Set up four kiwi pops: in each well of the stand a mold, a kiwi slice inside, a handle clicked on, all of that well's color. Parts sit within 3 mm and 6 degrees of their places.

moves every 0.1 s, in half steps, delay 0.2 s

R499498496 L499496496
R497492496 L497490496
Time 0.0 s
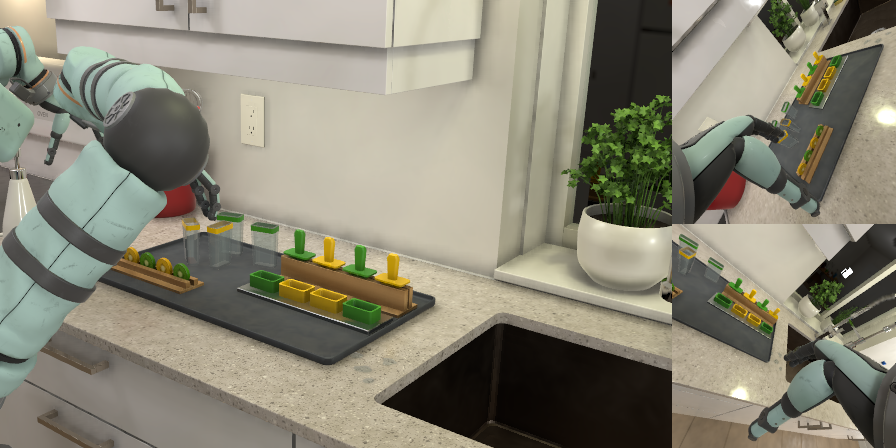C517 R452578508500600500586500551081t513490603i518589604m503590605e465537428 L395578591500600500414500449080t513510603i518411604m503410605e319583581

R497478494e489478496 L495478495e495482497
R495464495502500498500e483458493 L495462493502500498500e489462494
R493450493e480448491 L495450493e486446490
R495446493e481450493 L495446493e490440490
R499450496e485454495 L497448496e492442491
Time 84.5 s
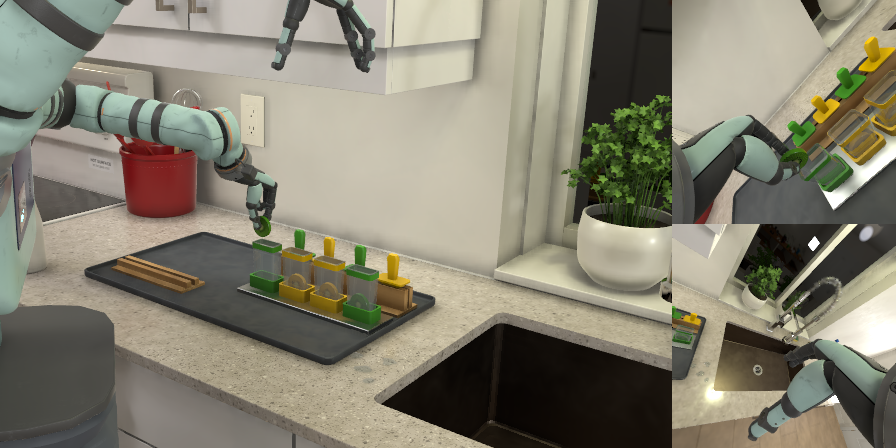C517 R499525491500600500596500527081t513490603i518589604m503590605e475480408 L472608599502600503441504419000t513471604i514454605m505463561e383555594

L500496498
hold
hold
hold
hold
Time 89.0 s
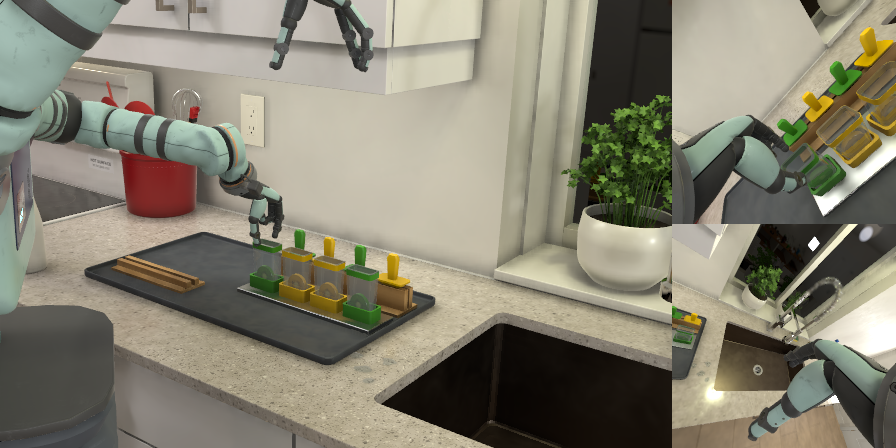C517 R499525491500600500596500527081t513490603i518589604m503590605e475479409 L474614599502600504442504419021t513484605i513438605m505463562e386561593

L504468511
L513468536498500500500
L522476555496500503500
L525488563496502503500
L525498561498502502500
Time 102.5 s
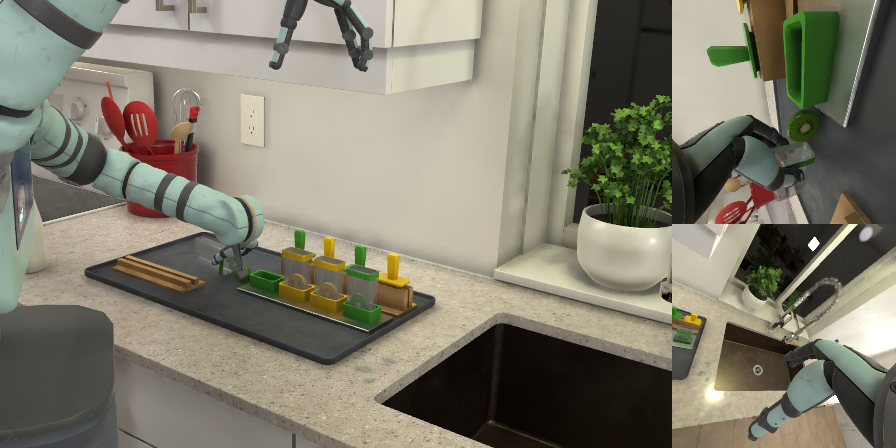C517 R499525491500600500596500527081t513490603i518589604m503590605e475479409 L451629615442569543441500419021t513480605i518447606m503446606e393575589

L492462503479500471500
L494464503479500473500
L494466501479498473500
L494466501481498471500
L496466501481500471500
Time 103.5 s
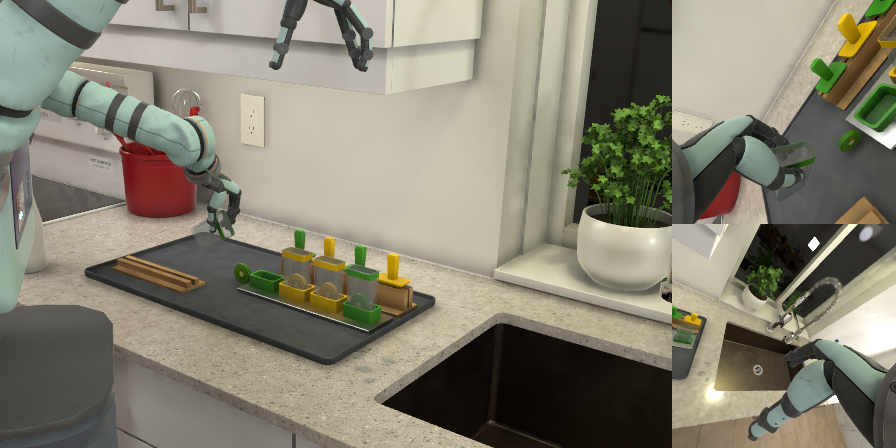C517 R499525491500600500596500527081t513490603i518589604m503590605e475479409 L451613616489599508441500419021t514480605i518447606m504446605e372543592

L512480488479500471500
L516482485479500471500
L519484482479500471500
L521486482481500473500
L523492480481500473500
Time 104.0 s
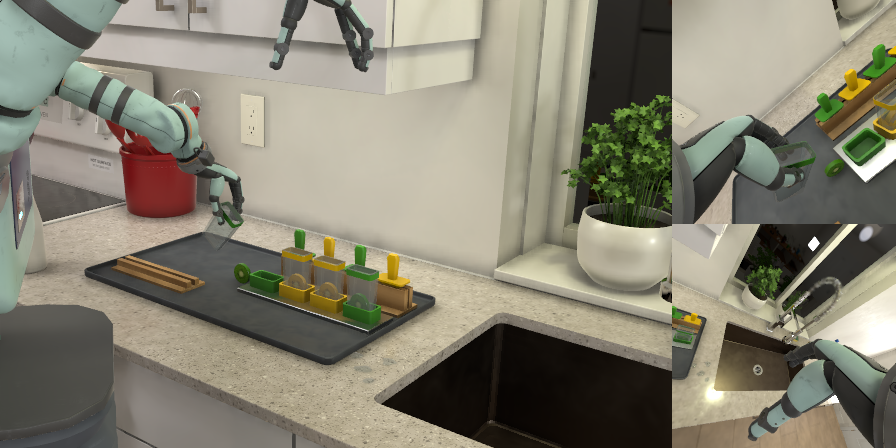C517 R499525491500600500596500527081t513490603i518589604m503590605e475479409 L456609612517598487441499419021t514480605i518447606m504446605e366537591

L524498477481500471500
L526502477481500471500
L526506477479500471500
L530506474479500471500
L532506472481500473500
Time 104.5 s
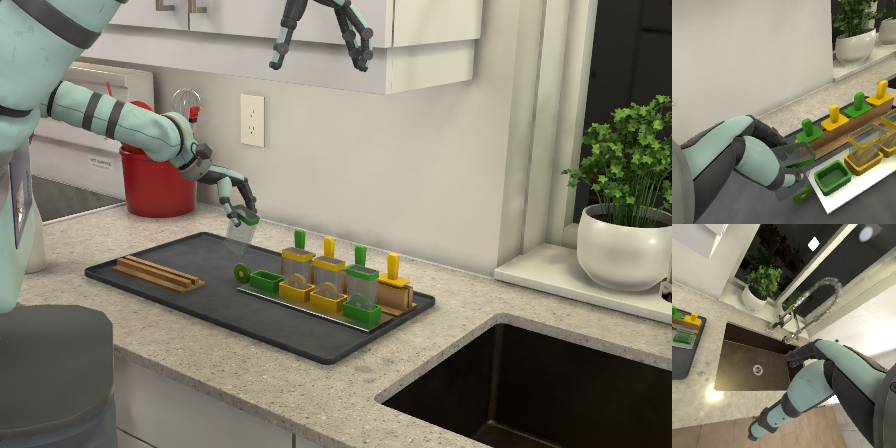C517 R499525491500600500596500527081t513490603i518589604m503590605e475479409 L463609607539587471441500419021t514480605i518447606m504446605e363546590

L530506474483500475500
L524504477486500478500
L517502483489500486500
L512500488492500491500
L505498491497500494500
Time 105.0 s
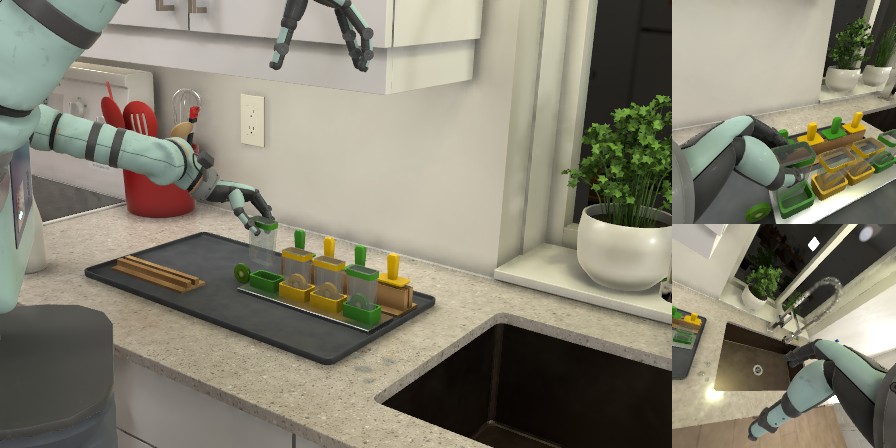C517 R499525491500600500596500527081t513490603i518589604m503590605e475479409 L473611600558569457441500419021t514480605i518447606m504446605e363562588

L501498494
L499500496500500498500
L498502498
L498502498
hold
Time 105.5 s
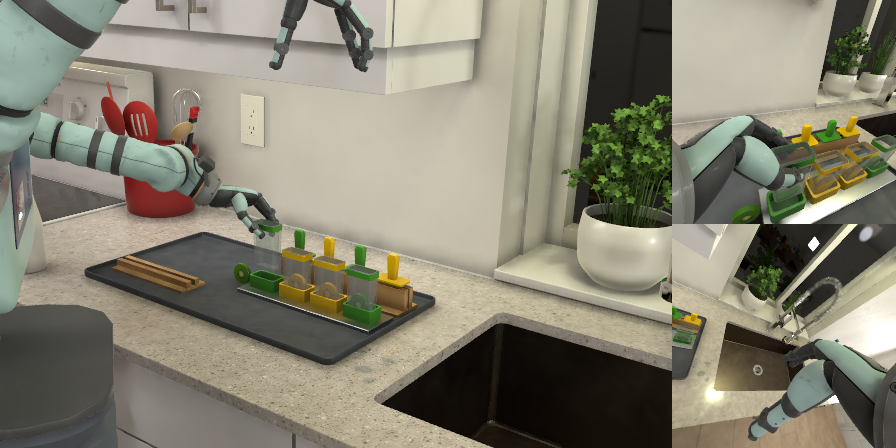C517 R499525491500600500596500527081t513490603i518589604m503590605e475479409 L474612599560567456441500419021t514480605i518447606m504446605e363564587

hold
hold
L497502496
L497508496
L497518496
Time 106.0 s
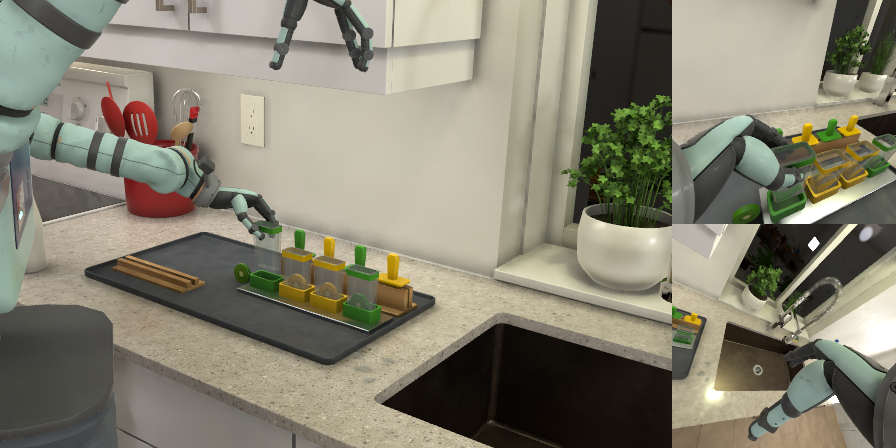C517 R499525491500600500596500527081t513490603i518589604m503590605e475479409 L474613599560567456441500419021t514480605i518447606m504446605e363565587

L497526496
L498524498
L497522496
L499514496
L500506498
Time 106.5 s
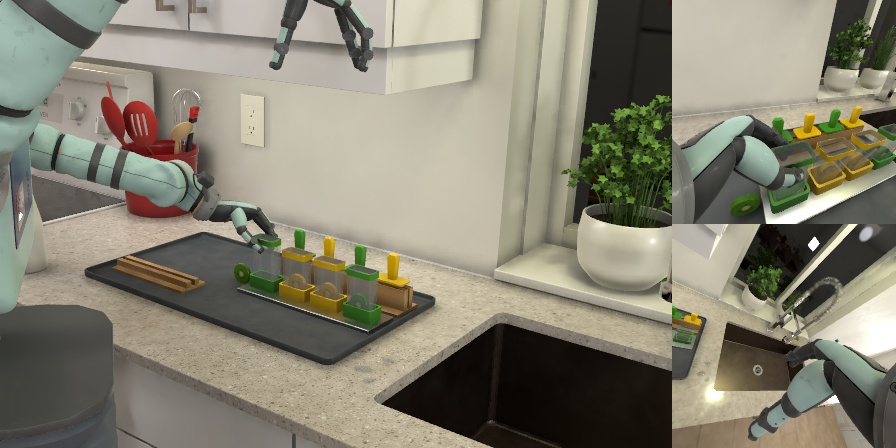C517 R499525491500600500596500527081t513490603i518589604m503590605e475479409 L473620599560567456441500419021t514480605i518447606m504446605e364569586

L498502498
hold
L497498496500500502500
hold
L500498498
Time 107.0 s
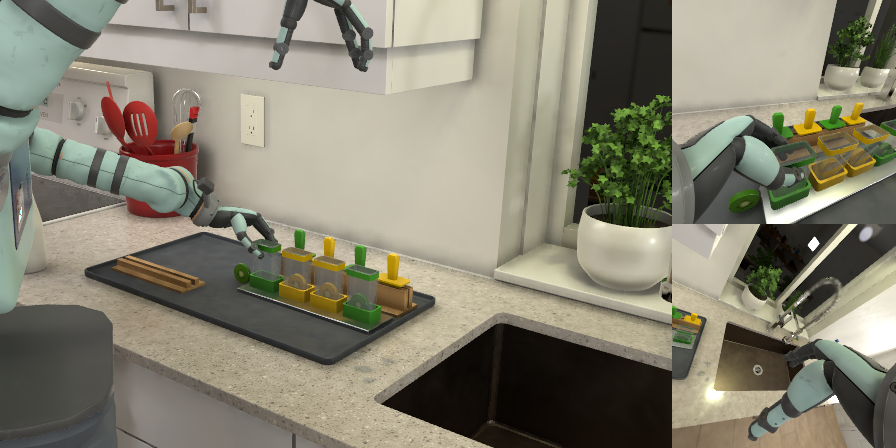C517 R499525491500600500596500527081t513490603i518589604m503590605e475479409 L473621599560567456441500419021t514480605i518447606m504446605e364570586

Lt500489498i499507498m500503499
L497496496t500496499i500503499m500501499
L497494496t500501500i500499500m500499500
L500492498t500501500i500499500m500499500
L500488498t500502500i500498500m500498500
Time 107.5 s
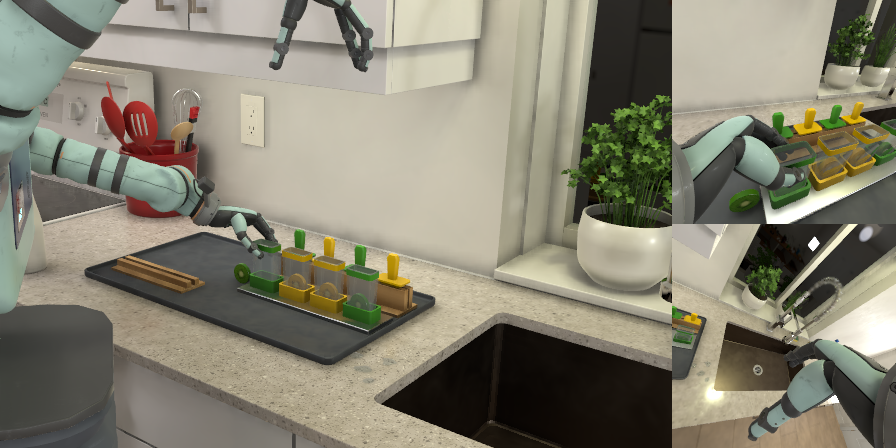C517 R499525491500600500596500527081t513490603i518589604m503590605e475479409 L473621599560567456441500419023t514481605i518446606m504446605e364570586

L499480496t500502500i500498500m500497500
L497472496t500505500i500493500m500494500
L497464496t500509499i500488499m500489500
L499462496t499507499i500489499m500489500
L499466496t499504500
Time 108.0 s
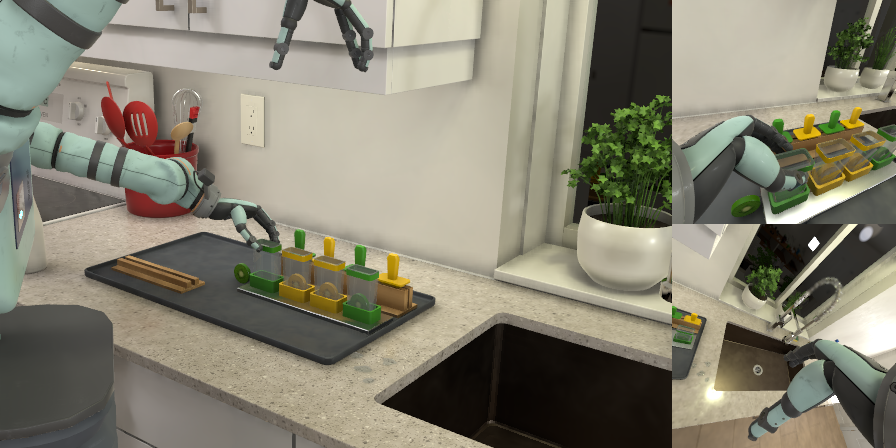C517 R499525491500600500596500527081t513490603i518589604m503590605e475479409 L473615599560567456441500419036t514487605i518438606m504439605e363566586

L499474496t499501500
L500482498m499499500
hold
hold
L497496496
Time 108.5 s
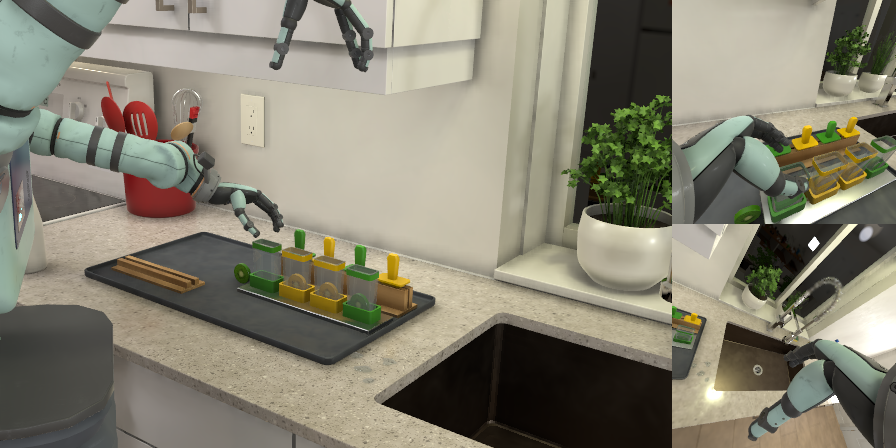C517 R499525491500600500596500527081t513490603i518589604m503590605e475479409 L473610599560567456441500419047t513491604i518431605m504431605e363563587

hold
hold
L500496498
Lt500502501i499497501m500504499
Lt500508501i498490501m500515491
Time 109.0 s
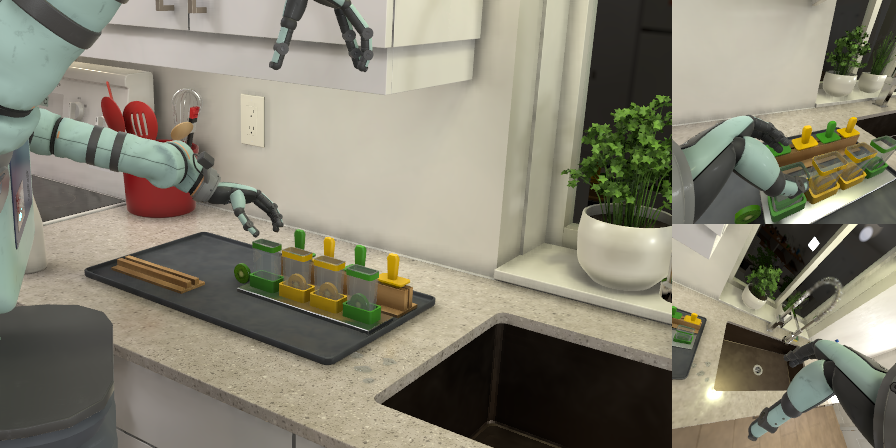C517 R499525491500600500596500527081t513490603i518589604m503590605e475479409 L473610599560567456441500419047t513491604i518431605m503431605e363563587

Lt500515500i496484500m501527476
Lt500516498i496484498m502526465
Lt500512498m501516472
Lm500505485
Lm501502494
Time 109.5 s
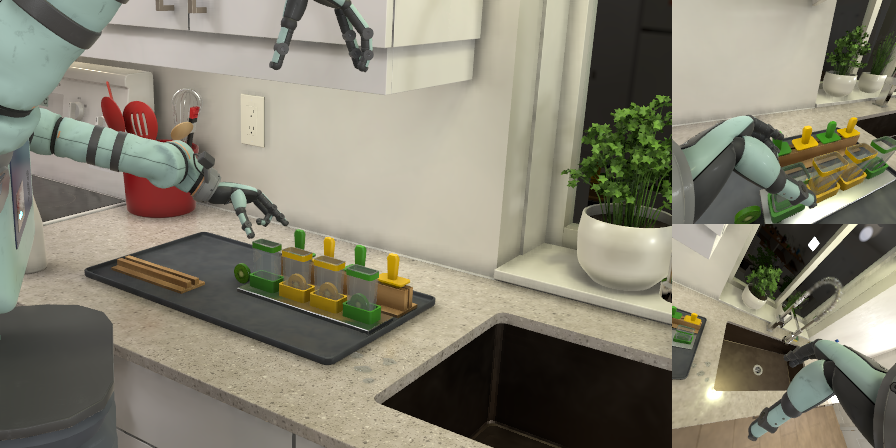C517 R499525491500600500596500527081t513490603i518589604m503590605e475479409 L473610599560567456441500419056t512506604i514413605m504461575e363562587

Lm501500495
Lt500494501i499503501
L496498499503500504500t500488501i499508501
L494502499508498509500t500485501i500512501
L490506502513498514500t500488500i500512500
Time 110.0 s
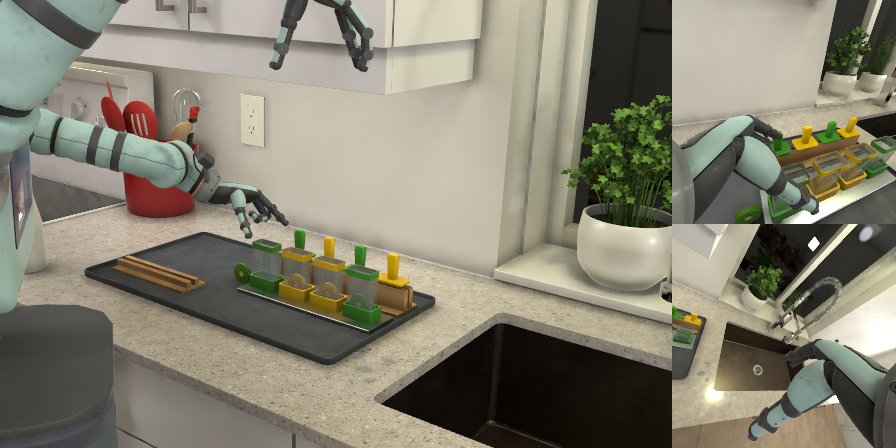C517 R499525491500600500596500527081t513490603i518589604m503590605e475479409 L473610599559568457441500419052t513504604i512415605m506463563e363562588

L489506506515500518500t500488500i500511500
L487510506518500523500t500487500i500512500
L485514507521498527500t500487500i500512500
L483512509521498527500t500490500i500512500
L483512509523500526500t500500499i500503500m500500499
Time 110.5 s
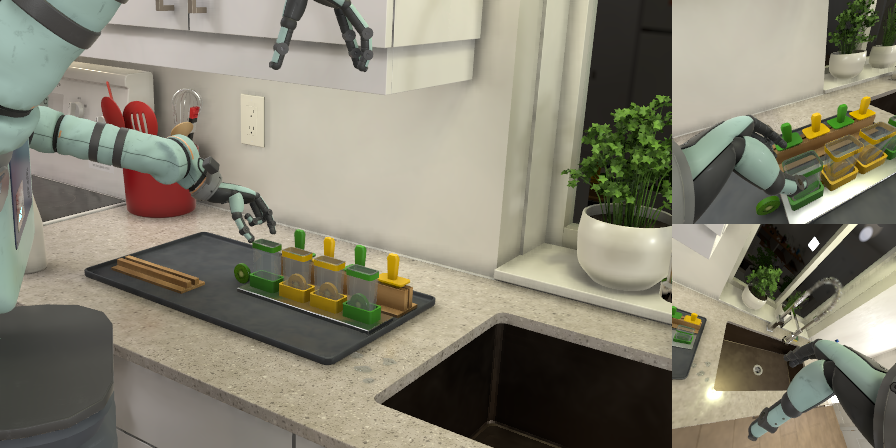C517 R499525491500600500596500527081t513490603i518589604m503590605e475479409 L470614601547582467441501419025t513486605i513433605m506463563e364562588

L485514507523500528500t501495499i501507499m500500498
L485516507521498529500t500498500i500503500m499500500
L483516509523498528500t500499500i500504499
L485516507523498528500t500494499i500507498m500500499
L487516506518498523500t500501500i500501500m501500500
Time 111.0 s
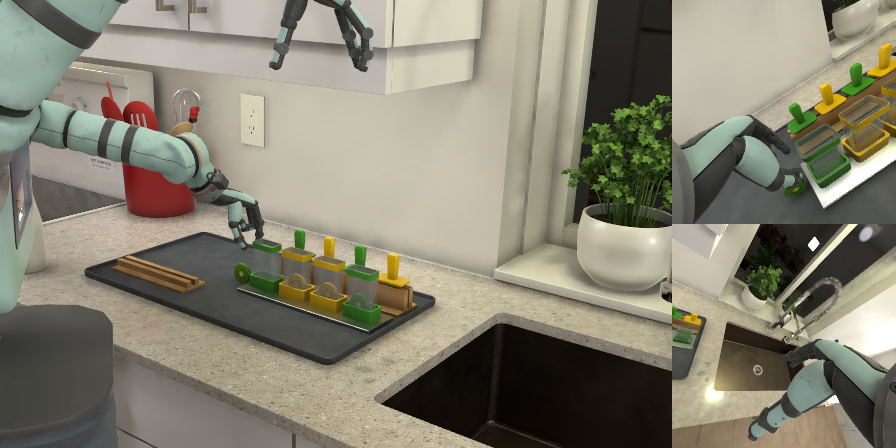C517 R499525491500600500596500527081t513490603i518589604m503590605e475479409 L465620606521597489442503419013t513479604i513443605m505463562e369560590

L489514504516500520500t500496500i500503500m500500499
L490510502513500514500t500501501i500497501m500500501
L494506501508500509500
L496502499503500506500
L498500498503500504500
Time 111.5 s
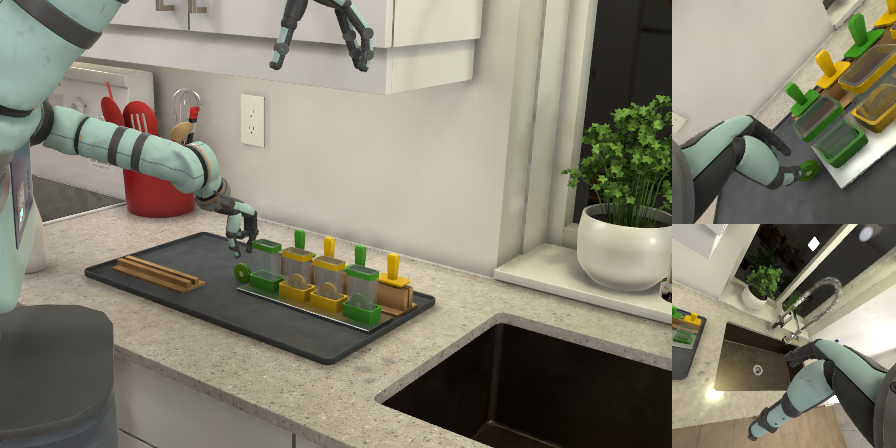C517 R499525491500600500596500527081t513490603i518589604m503590605e475479409 L462624608505600502442505419010t513477604i513446605m505464562e373562591

hold
hold
hold
L497508496500498498500t500494500i500504500
L495522497
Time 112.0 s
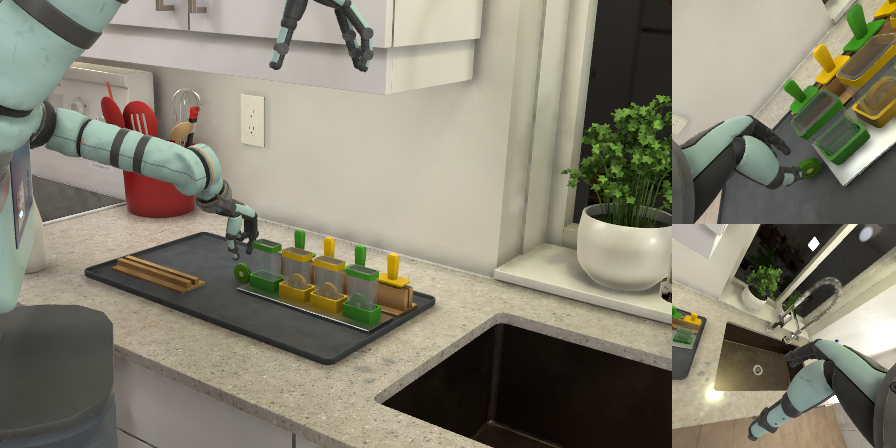C517 R499525491500600500596500527081t513490603i518589604m503590605e475479409 L462625608502600504442505419011t513478605i513444605m505463562e374563591

L495528497500498500500t500494500i500504500
L497530496t500495500i500504500
L500522498t500496500i500504500
L500512498i501504500
L498504498i500501500
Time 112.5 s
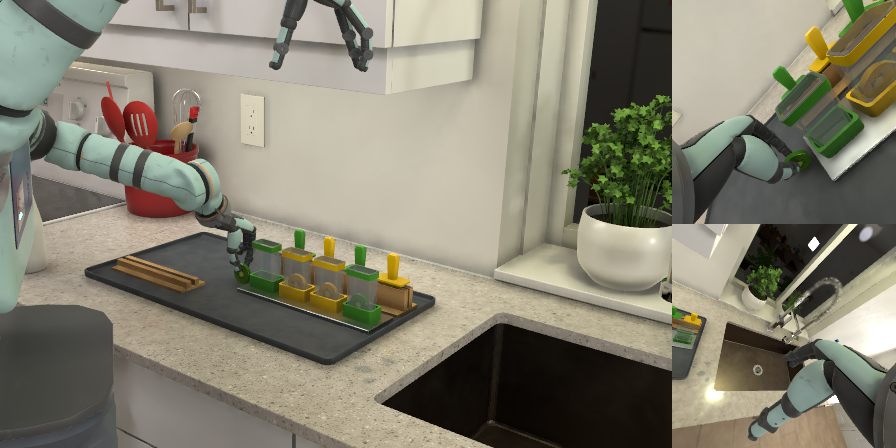C517 R499525491500600500596500527081t513490603i518589604m503590605e475479409 L461632608503600504443504418001t513470605i513449605m505463562e374568589

L497500496t500498499m500500499
Lt500497499i500501500
hold
Lt500499500m500500499
hold
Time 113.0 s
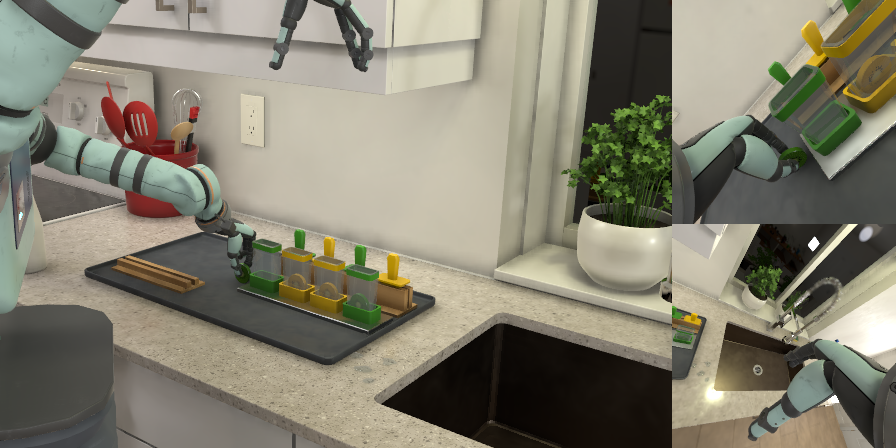C517 R499525491500600500596500527081t513490603i518589604m503590605e475479409 L461634608503600504443505418000t513468604i513451606m505463562e375570589

hold
L500484498
L500468498
L498450498
L498436498e498448514
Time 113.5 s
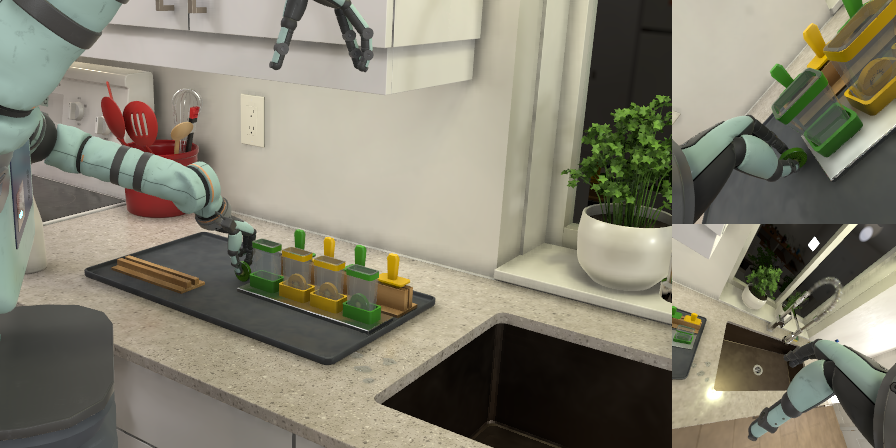C517 R499525491500600500596500527081t513490603i518589604m503590605e475479409 L461631608503600504443505418000t513468605i513451606m505463561e374568589

L499422496
L503412495
L516418485
L532432472500502500500
L543462466
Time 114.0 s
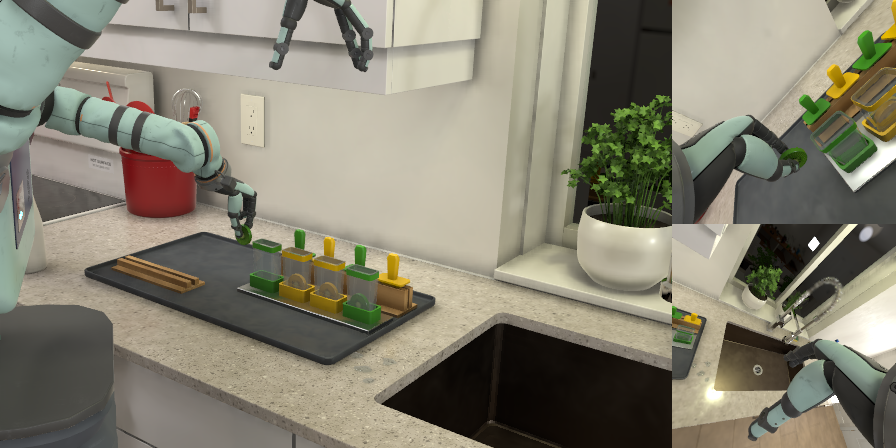C517 R499525491500600500596500527081t513490603i518589604m503590605e475479409 L462613607503600504443505418000t513468605i513451606m505463561e374555592

L545492466500502500500
L536504471
L523502480500502500500
L510498486
L501498492
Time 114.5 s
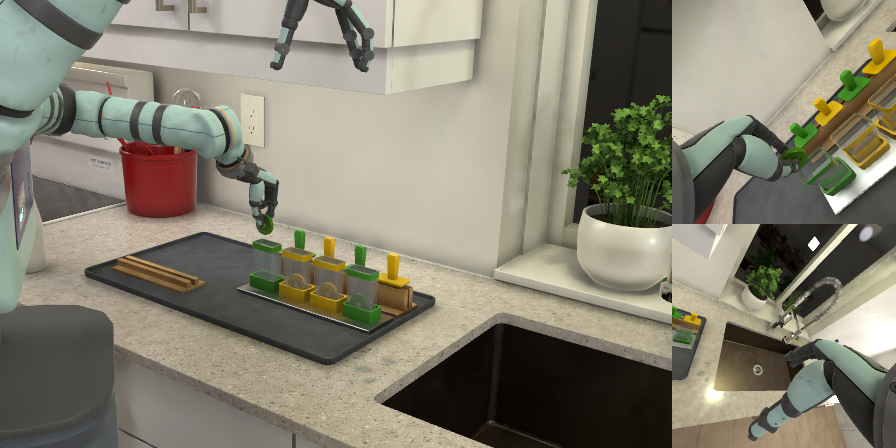C517 R499525491500600500596500527081t513490603i518589604m503590605e475479409 L473607599503600504442505419000t513468605i513451606m505463561e385559593

L499496496
hold
hold
L499502496
L497510494
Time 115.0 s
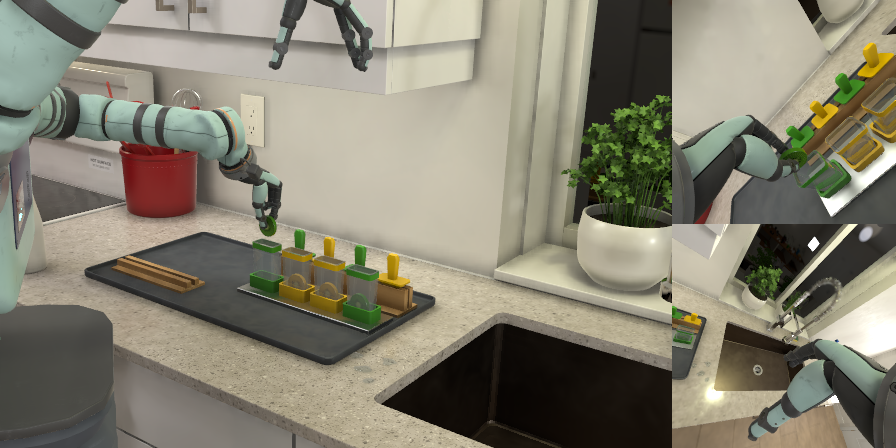C517 R499525491500600500596500527081t513490603i518589604m503590605e475479409 L474607599503600504441504419000t513468605i513451606m505463561e385560593

L497516494
L497520496
L498518498
L498514498
L499508496
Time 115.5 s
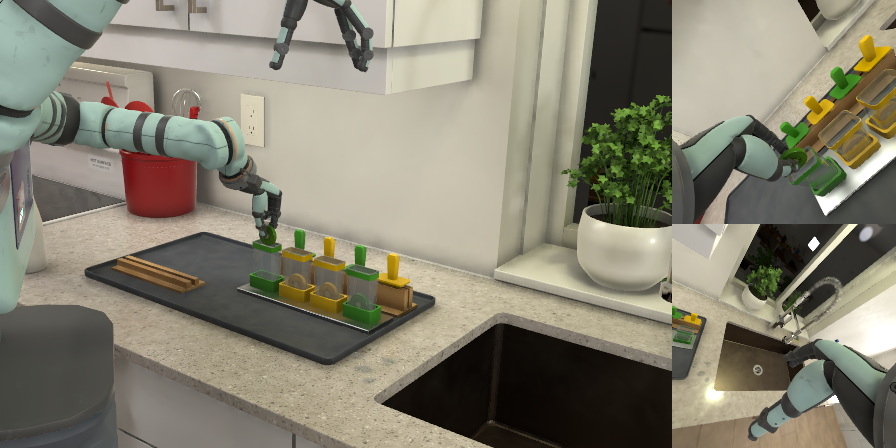C517 R499525491500600500596500527081t513490603i518589604m503590605e475479409 L474612598503600504441505419000t513468605i513451606m505463561e385563592

hold
L498498498
L498498498
hold
hold
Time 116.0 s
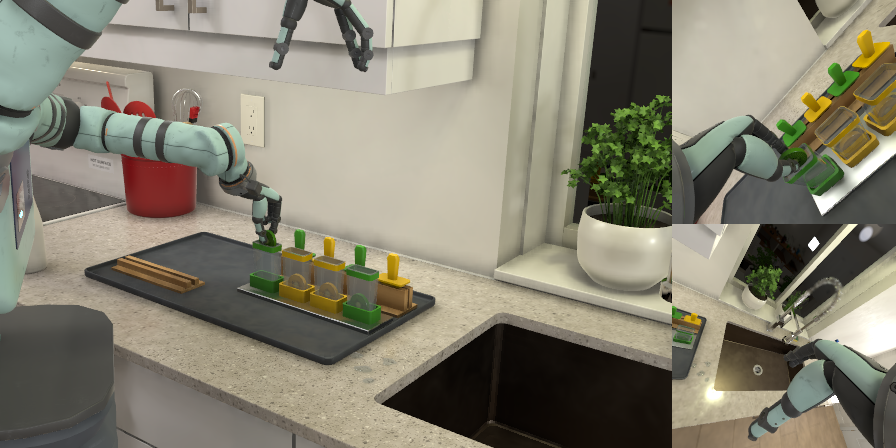C517 R499525491500600500596500527081t513490603i518589604m503590605e475479409 L474614598503600504441504419000t513468605i513451606m505463561e385564592

L498496498
L498494498
hold
L500494498
hold
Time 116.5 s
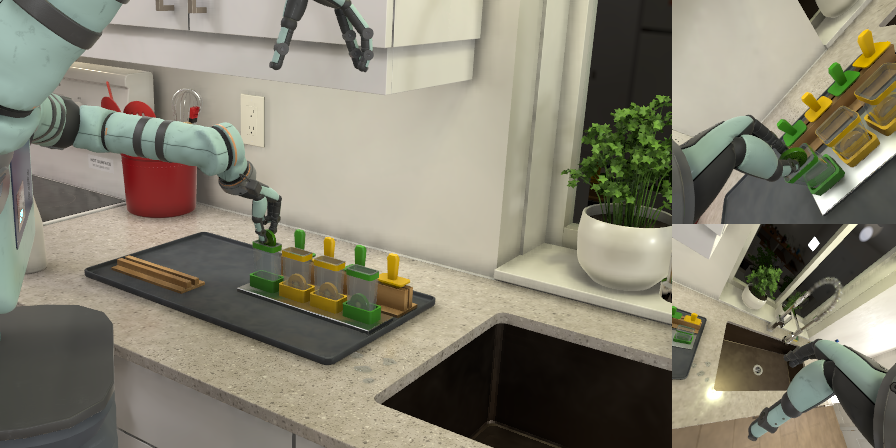C517 R499525491500600500596500527081t513490603i518589604m503590605e475479409 L473614598503600503441504419000t513468605i513451606m505463561e385564592

hold
hold
Lt500499500i500501500
Lt500501500i500499500
Lt500502500i500498500
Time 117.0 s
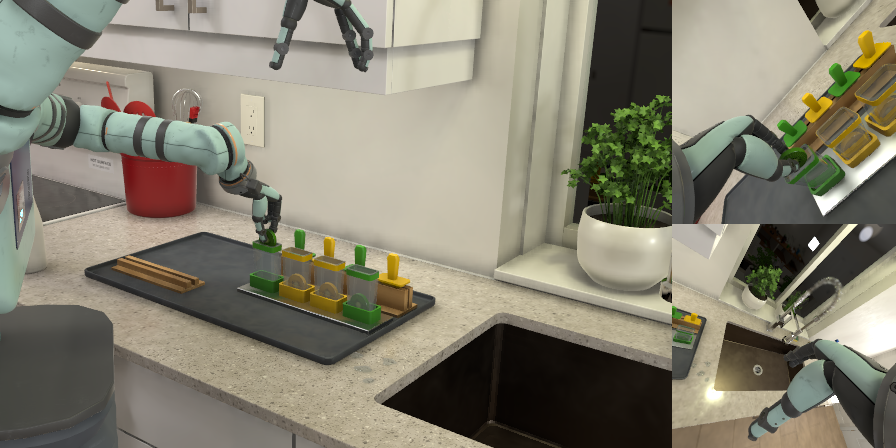C517 R499525491500600500596500527081t513490603i518589604m503590605e475479409 L474613598503600504441505419000t513468605i513451606m505463561e385564592

hold
Li500499500
Li500501500m500500501
hold
hold
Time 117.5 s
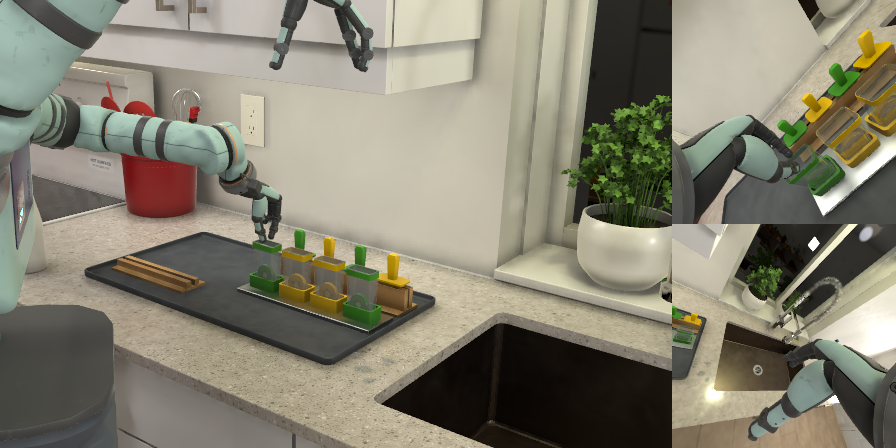C517 R499525491500600500596500527081t513490603i518589604m503590605e475479409 L474613598503600504441505419001t513470605i513450606m505463561e385564592

Lm500500501
hold
Lt500506500i499495500
Lt500511500i499489500
Lt500512500i499488500
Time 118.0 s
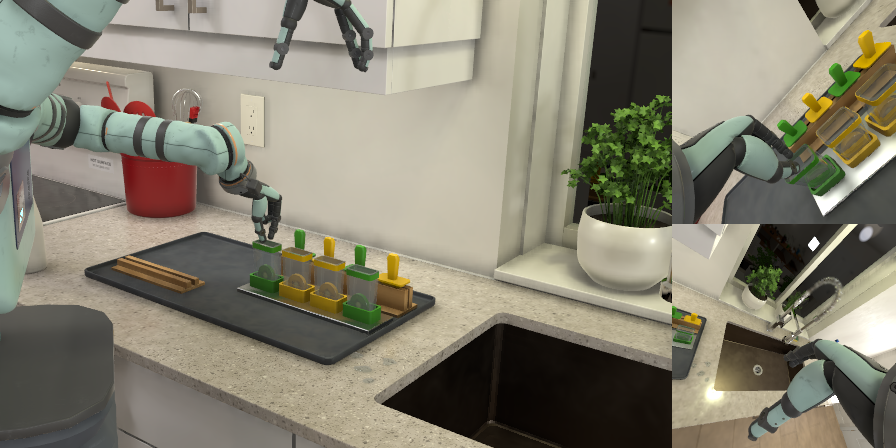C517 R499525491500600500596500527081t513490603i518589604m503590605e475479409 L474613598503600504441504419002t513471605i513450606m505463562e385564592

hold
hold
hold
hold
hold
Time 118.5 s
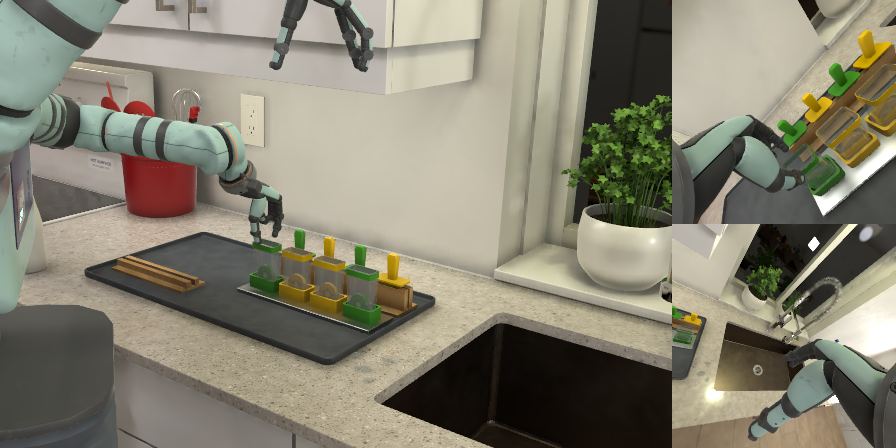C517 R499525491500600500596500527081t513490603i518589604m503590605e475479409 L474613598503600504441504419020t513483605i512438606m506463562e385564592

hold
hold
hold
L497494496
L500484502
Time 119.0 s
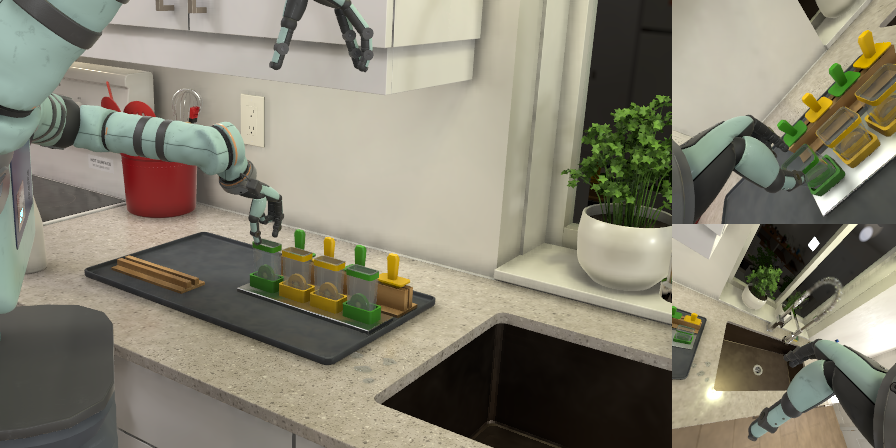C517 R499525491500600500596500527081t513490603i518589604m503590605e475479409 L474613598503600504441505419020t513483605i512438606m506463562e385564592

L504474509
L509474527498502500500
L519478547496502503500
L525486561496500503500
L526492565
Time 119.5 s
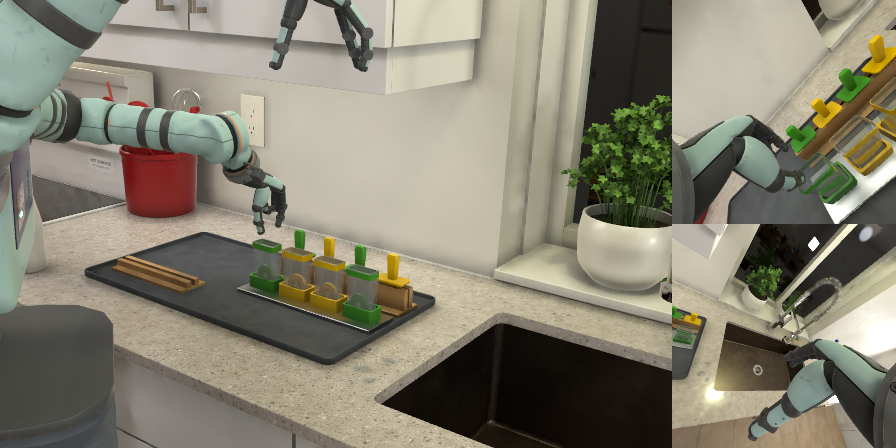C517 R499525491500600500596500527081t513490603i518589604m503590605e475479409 L476609605502600502441503420020t513483605i512438606m506463562e387561593

L522494555498500502500
L515494538
L508492521
L501494508
hold
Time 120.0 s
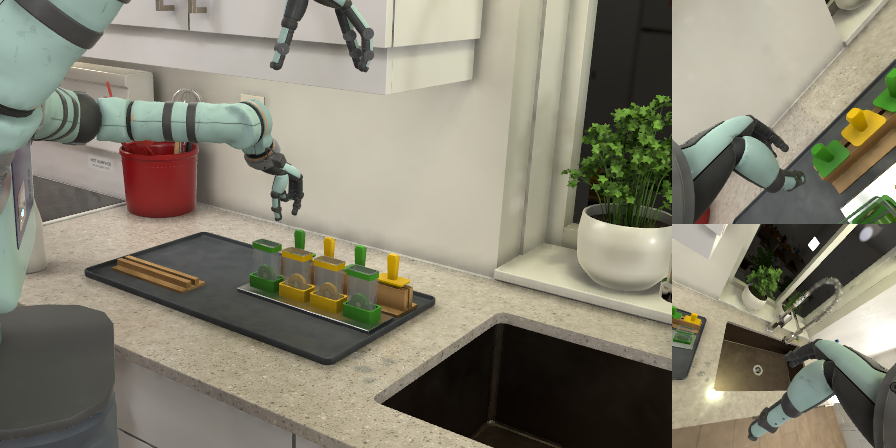C517 R499525491500600500596500527081t513490603i518589604m503590605e475479409 L481608618500600500441500420020t513483605i512438606m506463562e392562593

hold
L499496496
hold
hold
hold
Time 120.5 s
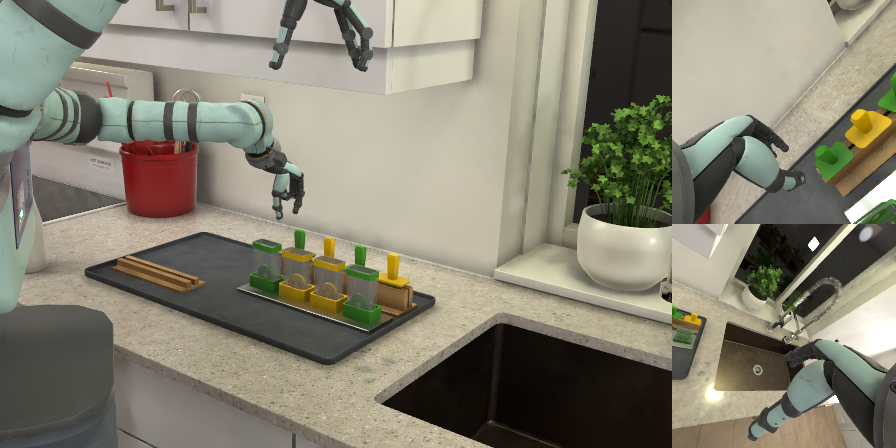C517 R499525491500600500596500527081t513490603i518589604m503590605e475479409 L482608619500600500441500420020t513483605i512438606m506463562e393562593

L499496496
L510496490
L523496480
L537496469
L548498463
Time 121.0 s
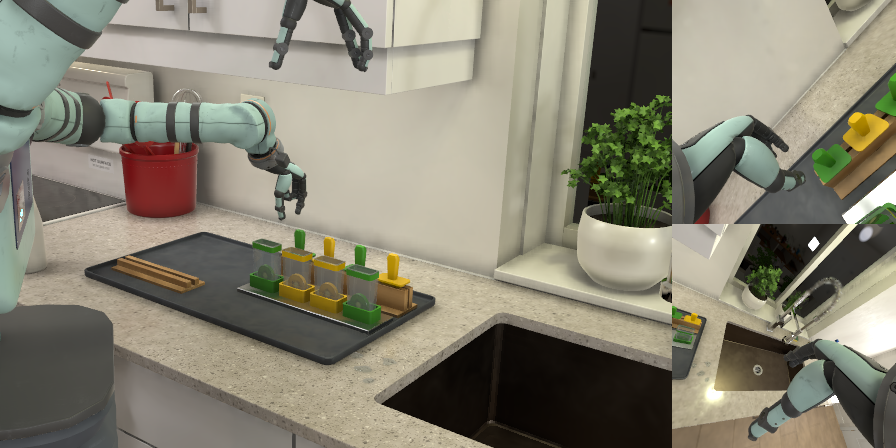C517 R499525491500600500596500527081t513490603i518589604m503590605e475479409 L484608617500600500441500419020t513483605i512438606m506463562e396563592

L561498453
L570498445
L573498442
L573498442
L564498450
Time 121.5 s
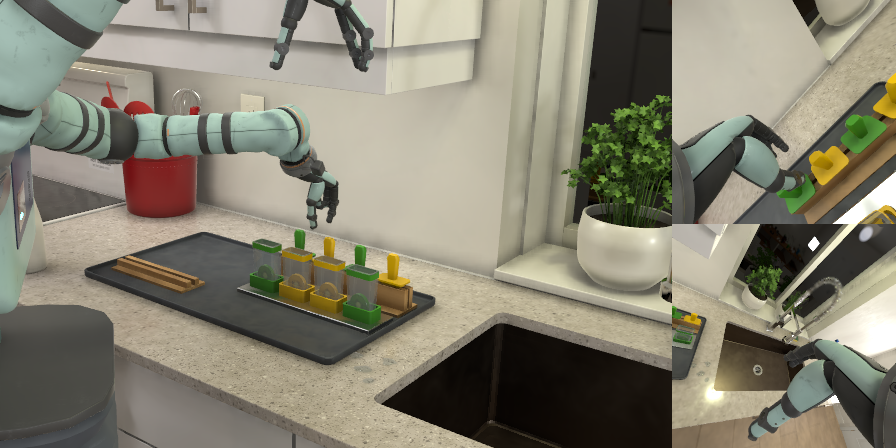C517 R499525491500600500596500527081t513490603i518589604m503590605e475479409 L502609604500600500441500419020t513483605i512438606m506463562e413570587

L550498459
L535496469
L525496479
L512498488
L503496493
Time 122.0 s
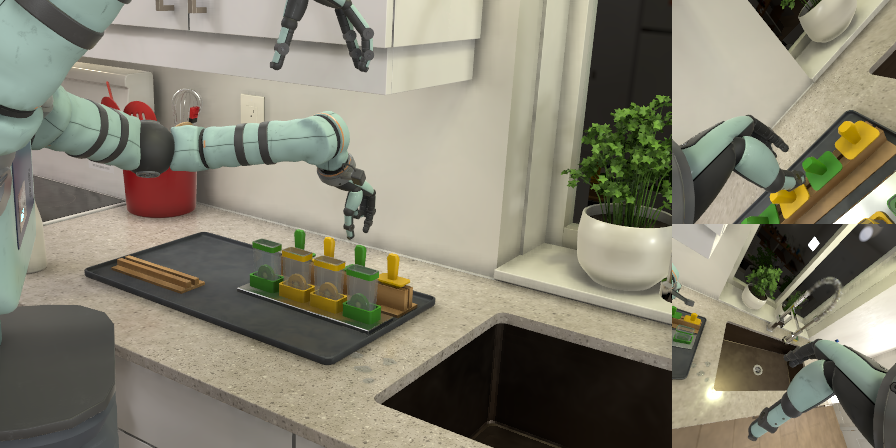C517 R499525491500600500596500527081t513490603i518589604m503590605e475479409 L516609594500600500441500419020t513483605i512438606m506463562e427572581

hold
hold
hold
Lt500501500i500499500
Lt500507501i501492501m499499508
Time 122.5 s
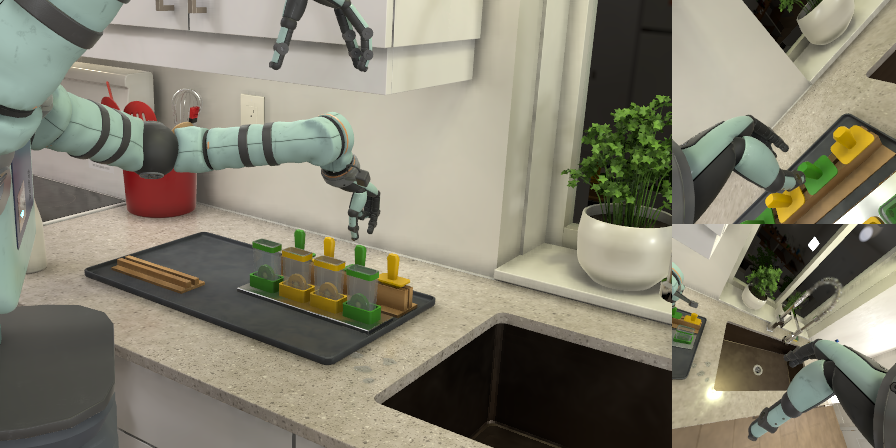C517 R499525491500600500596500527081t513490603i518589604m503590605e475479409 L516609594500600500441500420020t513483605i512438606m506463562e428572580

Lt500516501i501483501m498490528
Lt500523499i503479499m497465540
Lt500520497i503482497m498454532
Li504490497m500460514
Lm501477502
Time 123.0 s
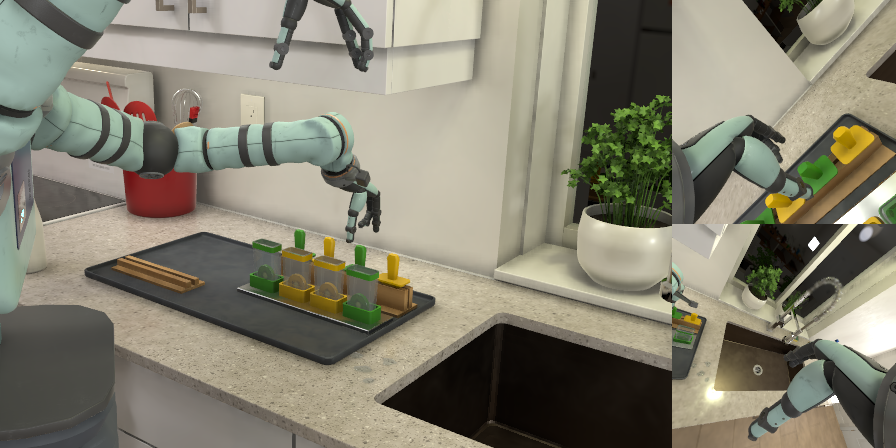C517 R499525491500600500596500527081t513490603i518589604m503590605e475479409 L516609594500600500441500420067t513505605i515416606m503434603e427572580

Lm501489499
hold
Lt500501500
Lt500493502i500501500m500502500
L497496492503500504500t500486502i500506500m500508500
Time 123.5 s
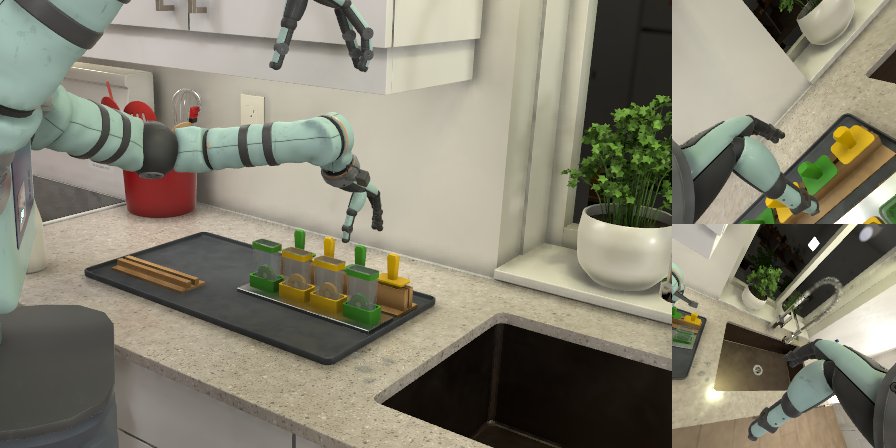C517 R499525491500600500596500527081t513490603i518589604m503590605e475479409 L516609594500600500441500420080t512510603i517414605m504410605e427572580

L494496489506500509500t500484501i500509500m500512500
L491496483511500514500t500488500i500508499m500512500
L488498480513500518500t500496500i501509499m500512500
L486498476516500524500t500496500i501503500m500505500
L483498473519498527500i500505500m500505500
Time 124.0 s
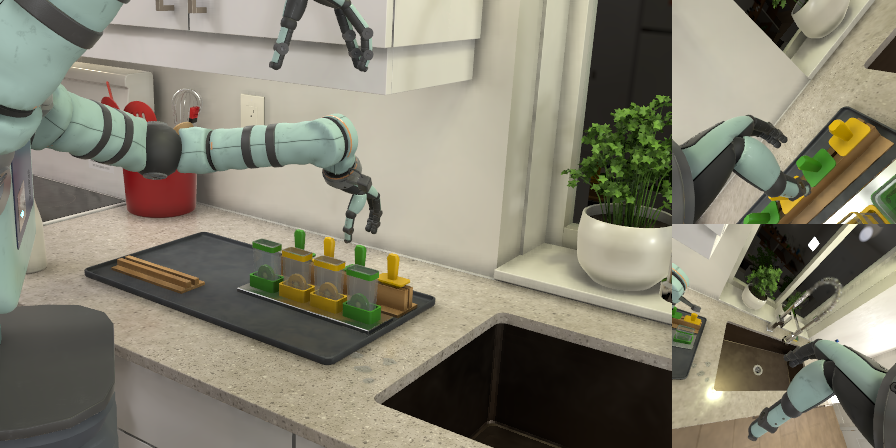C517 R499525491500600500596500527081t513490603i518589604m503590605e475479409 L514609591490599507441500420055t512493605i517426605m504425605e430572579

L481498471521500529500t500498500i500501500m500499500
L481496471521500529500t500499500m500499500
L481498471521500529500i500501500m500501500
L483498471521500529500
L481498471521500529500
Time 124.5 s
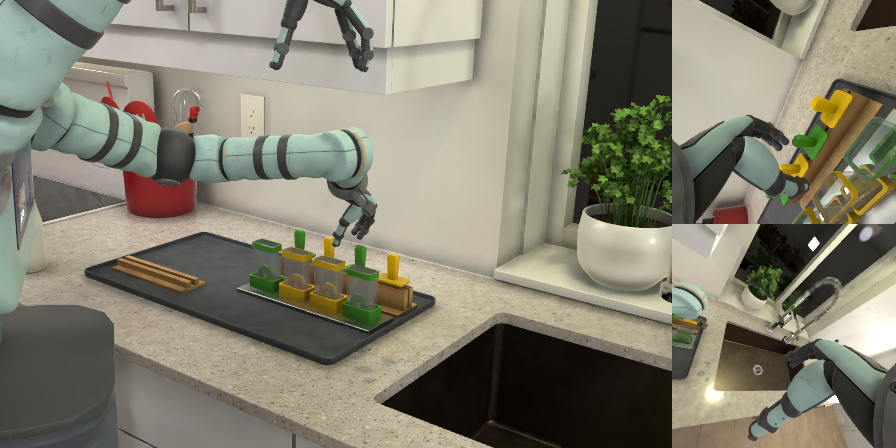C517 R499525491500600500596500527081t513490603i518589604m503590605e475479409 L509609586467591524441500419050t513491605i518429605m504427605e436573574

L481500471521500529500t500499500i500501500m500501500e525512467
L483500475519500525500
L486498478516500522500
L491498481511500516500i500501500e516492489
L492496487508500511500t500499500e518462511
